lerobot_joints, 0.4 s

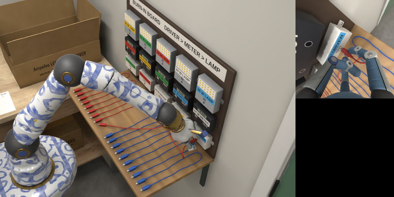R joints 16 30 -18 96 48 33 115, 618 -233 75, 55 -1 -84, -84 -1 -55, 29, tips 0 27 100, 17 11 146, -17 11 146. Torso joints 527. Base. Camera 25 -831 1053, 40 61 -68, 85 -53 2
{"j1.pos": 15.5, "j2.pos": 30.1, "j3.pos": -17.8, "j4.pos": 96.5, "j5.pos": 47.5, "j6.pos": 33.0, "j7.pos": 115.1, "grip.pos": 20, "thumb_x.pos": 0.0, "thumb_y.pos": 27.3, "thumb_z.pos": 99.7, "index_x.pos": 16.8, "index_y.pos": 11.0, "index_z.pos": 146.2, "middle_x.pos": -16.9, "middle_y.pos": 11.0, "middle_z.pos": 145.9, "t1.pos": 526.6, "forward.pos": 0.0, "left.pos": 0.0, "turn_left.pos": 0.0}

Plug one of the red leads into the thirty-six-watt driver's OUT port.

{"j1.pos": 15.8, "j2.pos": 29.7, "j3.pos": -17.6, "j4.pos": 97.0, "j5.pos": 47.7, "j6.pos": 32.9, "j7.pos": 114.6, "grip.pos": 20, "thumb_x.pos": 0.0, "thumb_y.pos": 28.4, "thumb_z.pos": 101.9, "index_x.pos": 16.2, "index_y.pos": 10.4, "index_z.pos": 146.1, "middle_x.pos": -16.3, "middle_y.pos": 10.0, "middle_z.pos": 146.2, "t1.pos": 526.6, "forward.pos": 0.0, "left.pos": 0.0, "turn_left.pos": 0.0}
